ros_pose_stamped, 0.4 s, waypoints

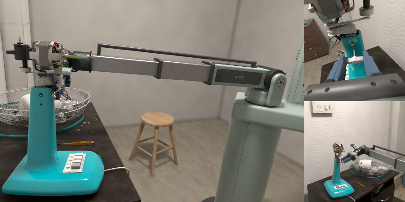R 853 -633 243, 81 48 -34, 52 -86 1, 43. Camera 1372 -98 458, -89 -35 -30, -38 92 8
pose: {position: {x: 0.8530, y: -0.6333, z: 0.2429}, orientation: {x: -0.788, y: -0.221, z: -0.554, w: 0.151}}
gripper: {position: 0.0427}

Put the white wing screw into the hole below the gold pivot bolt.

pose: {position: {x: 0.8549, y: -0.6318, z: 0.2429}, orientation: {x: -0.788, y: -0.221, z: -0.554, w: 0.151}}
gripper: {position: 0.0330}
